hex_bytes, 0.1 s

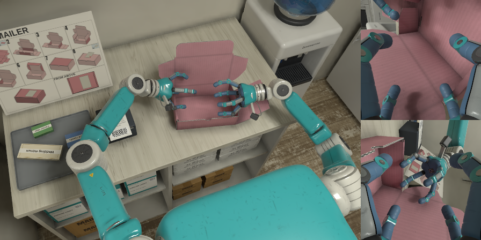R 157 902 641, -98 16 -12, -20 -78 60, 92, tips 0 -53 123, 53 0 123, 0 53 123, -52 0 123. L 38 931 694, 81 51 28, -6 55 -84, 92, tips 0 53 123, 53 0 123, 0 -53 123, -49 0 124. Base. Camera 1901, 2 85 52, 100 -2 0

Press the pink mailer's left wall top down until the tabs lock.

74585E72D7F57F587143E80080080080080080080080080080080080080080080080080080043D8008008008008008008008008007EF8007FA800800800
